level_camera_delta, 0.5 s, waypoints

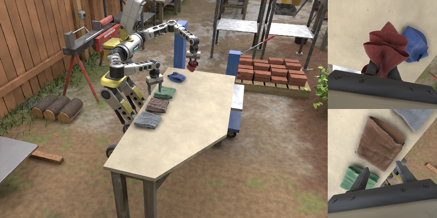R -54 932 1597, 0 100 0, -88 0 -48, 70. L 246 918 2004, 0 100 0, -98 0 19, 24. Base. Camera 1803, 1 56 83, 100 -1 0

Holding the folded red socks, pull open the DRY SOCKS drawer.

R501500500 L500500500500500500499 B486500501
